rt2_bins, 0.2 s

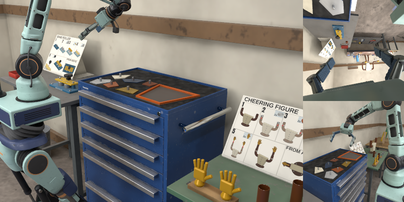R 403 92 276, -16 79 -59, -94 -31 -15, 138. Base. Camera -582 -1319 501, 68 66 -33, 70 -71 0

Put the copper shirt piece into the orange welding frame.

0 137 124 109 117 89 176 0 128 128 128
